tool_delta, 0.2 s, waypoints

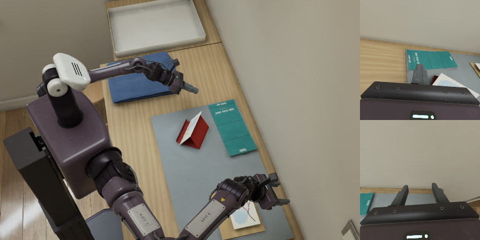R 292 1290 658, 73 64 26, 32 1 -95, 60. L 9 1403 1236, 86 50 -11, 0 -23 -97, 0. Base. Camera 1544, -3 79 61, 100 4 0

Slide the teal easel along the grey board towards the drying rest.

R476467527498497498500 L501502538514493492501 B500500500
